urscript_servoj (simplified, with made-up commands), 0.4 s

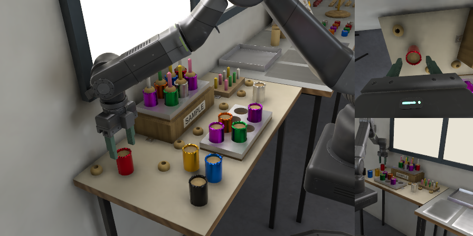R joints -35 56 59 0 65 35, 616 316 84, 0 0 -100, 0 -100 0, 64. Torso joints 424. Base. Camera 60 863 607, 48 -72 -50, -85 -52 -7
servoj([-0.6188, 0.9808, 1.0259, -0.0006, 1.1350, 0.6177])
rq_move(106)
set_torso([0.424])
set_base([0.000, 0.000, 0.0000])

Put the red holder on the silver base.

servoj([-0.6178, 1.0186, 1.0384, -0.0007, 1.0825, 0.6169])
set_base([0.000, 0.000, 0.0001])
